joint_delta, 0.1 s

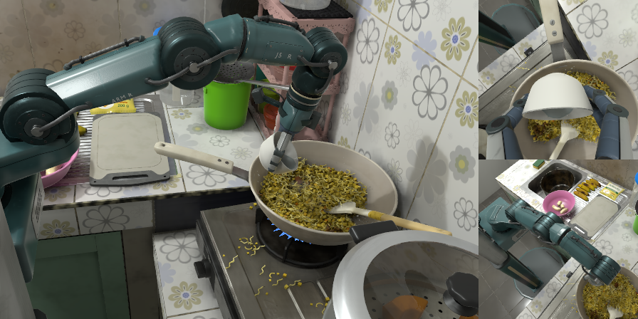R joints 61 27 62 38 7 90 -58, 169 -536 987, 11 19 -98, 87 -50 0, 68, tips 0 -43 122, 10 39 123, -10 39 123. Torso joints 717. Camera -519 -247 1495, 78 -24 -58, -24 -97 8

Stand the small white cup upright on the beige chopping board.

R398611449601467396489485t500518499i500484499m500484499
